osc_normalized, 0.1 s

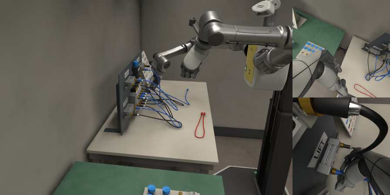R 767 -188 113, 50 50 -71, 1 -82 -57, 4, tips 17 36 121, 19 65 122, 7 47 74, -11 43 67. L 460 503 463, -12 -74 -66, -60 -48 64, 12, tips 16 -31 122, 18 -71 124, 7 -47 80, -11 -43 71. Base. Camera 472 1555 759, 16 -91 -37, -99 -17 0

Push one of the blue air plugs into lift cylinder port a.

[-0.019, -0.005, 0.014, 0.000, 0.000, 0.000, 0.71, 0.000, 0.000, 0.000, -0.002, 0.011, 0.003, 0.000, -0.001, 0.007, 0.000, 0.000, 0.000, -0.004, 0.000, 0.002, 0.000, 0.000, 0.000, 0.77, 0.000, 0.000, 0.000, 0.000, 0.000, 0.000, 0.000, 0.000, 0.000, 0.000, 0.000, 0.000, 0.000, 0.000, 0.000]
